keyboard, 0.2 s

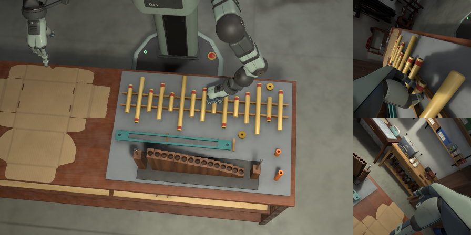R -432 1130 619, 0 100 0, -10 0 -100, 60, tips 13 -11 103, 13 88 104, 5 37 63, -9 34 56. L 68 1627 641, -3 96 -26, 99 1 -10, 6, tips 13 -27 105, 13 -54 105, 5 -37 63, -9 -34 56. Base. Camera 1664, -5 94 33, 100 5 0

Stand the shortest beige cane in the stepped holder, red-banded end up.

R> x1 L> x6 thumb 1 -4 -1 index 1 4 -1 middle 0 0 -2 ring 0 0 -2
